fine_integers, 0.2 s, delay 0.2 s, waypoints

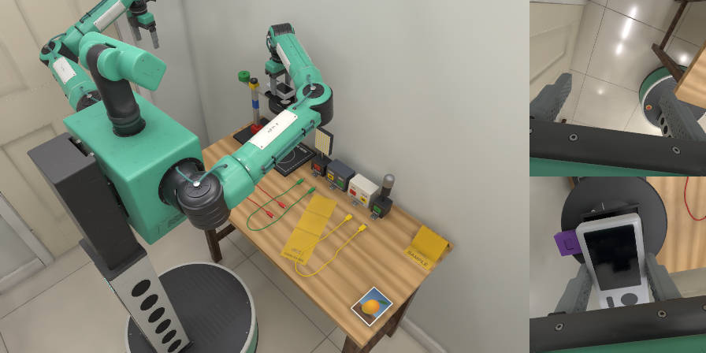R 668 71 331, 0 2 -100, -100 8 0, 57. L 472 640 401, 0 2 -100, 12 -99 -2, 100. Base. Camera -213 -778 1158, 46 51 -73, 71 -71 -4
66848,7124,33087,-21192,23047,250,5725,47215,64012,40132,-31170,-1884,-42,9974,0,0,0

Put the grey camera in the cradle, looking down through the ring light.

66736,7080,32182,-21199,23045,249,4739,47228,63993,40138,-31185,-1901,-40,9974,-6,53,4
